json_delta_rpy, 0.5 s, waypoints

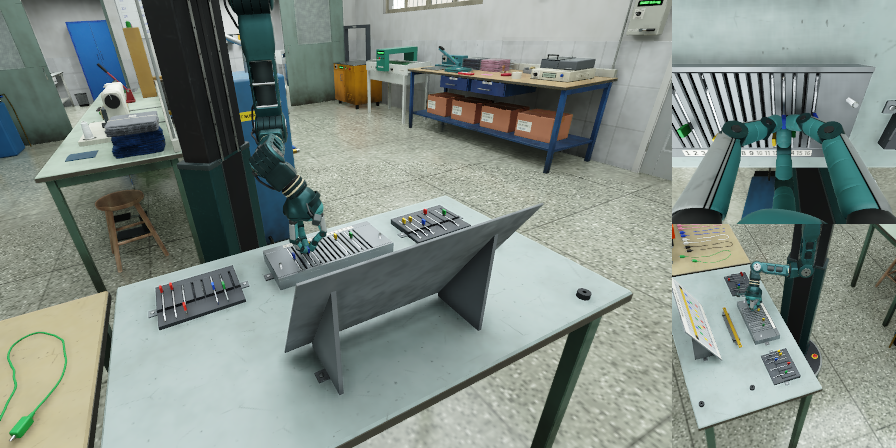R 241 -201 879, -1 1 -100, -98 -21 1, 2, tips 0 -10 152, 8 5 152, -7 4 152. Base. Camera 568 -937 1375, -28 83 -48, 96 28 -6

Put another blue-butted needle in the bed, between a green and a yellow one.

{"arm": {"position": {"x": 0.0, "y": 0.0, "z": -4.1}, "grip": 0.00, "thumb": {"thumb_x": 1.0, "thumb_y": 6.1, "thumb_z": -3.0}, "index": {"index_x": -5.3, "index_y": -6.2, "index_z": -3.7}, "middle": {"middle_x": 2.6, "middle_y": -1.3, "middle_z": -1.3}}, "base": {"forward": 0.1, "left": 0.0, "turn_left": 0.0}}
